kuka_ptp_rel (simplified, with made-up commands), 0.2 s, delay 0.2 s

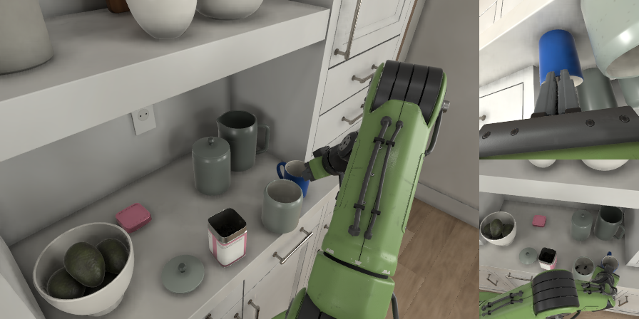R joints 71 44 0 106 -29 3 -42, 312 -421 1032, 58 -22 -78, 35 94 0, 7. Torso joints 323. Camera -11 194 1594, 55 -57 -61, -71 -70 2

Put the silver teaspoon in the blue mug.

GRIP(24.9)
